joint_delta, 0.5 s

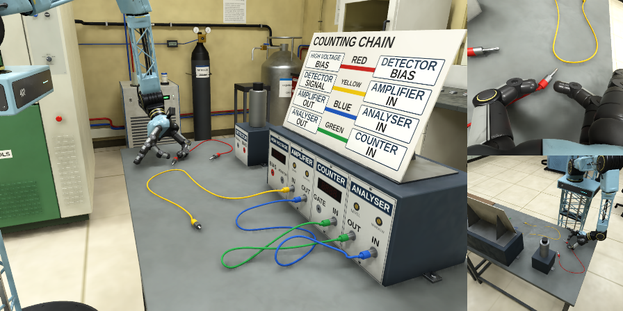R joints -42 63 4 107 123 -61 70, 526 216 19, 21 -76 -62, -91 -38 16, 29, tips 0 -27 158, 30 123 158, 0 25 160, -30 125 157. Torso joints 655. Camera 442 -917 418, 24 91 -33, 97 -26 0

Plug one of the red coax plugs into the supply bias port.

R521501526446595437494493t500503499i500499500m500495498r500498502
